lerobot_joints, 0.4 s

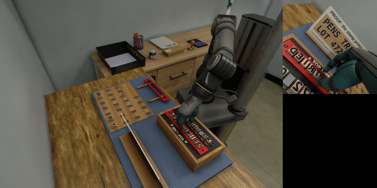R joints -23 1 30 100 -30 54 53, 371 313 112, 0 0 -100, 98 21 0, 4, tips 19 25 105, 17 53 105, 5 28 69. Torso joints 380. Base. Camera 601 609 550, -19 -73 -65, -96 27 -1
{"j1.pos": -22.8, "j2.pos": 0.7, "j3.pos": 30.2, "j4.pos": 99.8, "j5.pos": -29.6, "j6.pos": 53.9, "j7.pos": 53.0, "grip.pos": 4, "thumb_x.pos": 19.4, "thumb_y.pos": 24.6, "thumb_z.pos": 104.8, "index_x.pos": 17.4, "index_y.pos": 53.4, "index_z.pos": 105.5, "middle_x.pos": 4.5, "middle_y.pos": 28.1, "middle_z.pos": 69.1, "t1.pos": 380.4, "forward.pos": 0.0, "left.pos": 0.0, "turn_left.pos": 0.0}

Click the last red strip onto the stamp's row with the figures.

{"j1.pos": -19.9, "j2.pos": -7.6, "j3.pos": 25.9, "j4.pos": 106.5, "j5.pos": -21.7, "j6.pos": 50.9, "j7.pos": 43.7, "grip.pos": 4, "thumb_x.pos": 19.2, "thumb_y.pos": 24.6, "thumb_z.pos": 104.8, "index_x.pos": 17.3, "index_y.pos": 53.4, "index_z.pos": 105.4, "middle_x.pos": 4.5, "middle_y.pos": 28.2, "middle_z.pos": 69.1, "t1.pos": 380.5, "forward.pos": 0.0, "left.pos": 0.0, "turn_left.pos": 0.0}
